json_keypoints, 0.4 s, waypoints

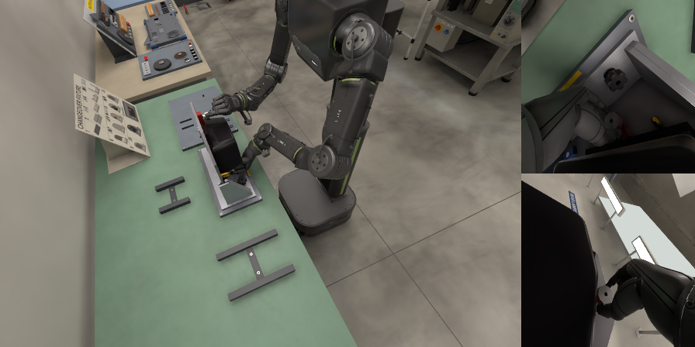R 502 38 1175, 100 0 0, 0 71 70, 16, tips 10 19 104, 12 59 105, 5 37 54, -8 33 49, -18 33 44. L 501 110 960, 100 0 7, -7 -4 100, 16, tips 13 -20 105, 13 -59 105, 6 -36 53, -8 -33 49, -18 -33 45. Base. Camera 522 691 1701, -13 -56 -82, -92 38 -11
{"right": {"points": [381.9, 38.1, 1175.8, 501.8, 25.1, 1162.8, 501.9, 50.7, 1188.0], "thumb": [10.0, 19.4, 104.2], "index": [12.0, 59.1, 105.0], "middle": [5.4, 36.7, 54.3], "ring": [-7.8, 33.4, 48.8], "little": [-18.0, 32.8, 43.8]}, "left": {"points": [381.1, 109.6, 951.2, 499.4, 108.8, 978.0, 502.1, 110.3, 942.4], "thumb": [13.4, -19.6, 104.5], "index": [12.9, -59.4, 105.3], "middle": [5.5, -36.4, 53.2], "ring": [-8.3, -33.0, 49.1], "little": [-18.2, -33.3, 44.5]}, "base": [0.0, 0.0, 0.000]}

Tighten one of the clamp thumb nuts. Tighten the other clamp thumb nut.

{"right": {"points": [380.9, 40.4, 1177.9, 500.8, 19.2, 1174.5, 501.0, 60.5, 1181.1], "thumb": [11.2, 14.2, 104.2], "index": [12.5, 60.4, 104.9], "middle": [5.5, 36.7, 54.6], "ring": [-7.9, 33.3, 49.0], "little": [-17.8, 32.6, 43.8]}, "left": {"points": [381.2, 109.7, 950.9, 499.5, 121.0, 977.4, 502.2, 98.1, 943.3], "thumb": [13.3, -15.5, 104.5], "index": [12.7, -62.4, 105.3], "middle": [5.5, -36.2, 53.1], "ring": [-8.4, -32.9, 49.2], "little": [-17.9, -33.4, 44.7]}, "base": [0.0, 0.1, 0.000]}
